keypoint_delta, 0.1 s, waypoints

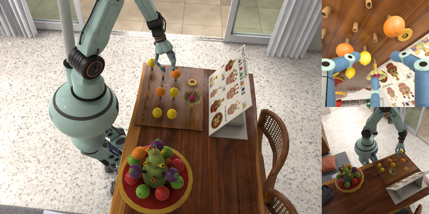R 53 1063 1161, 31 89 -34, 95 -31 4, 64, tips 0 -40 146, 35 20 146, -35 20 146. Base. Camera 1997, 0 77 64, 100 -1 0

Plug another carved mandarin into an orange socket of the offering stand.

R506522553500502501508497502t500499500i501500500m500500500 B500500500
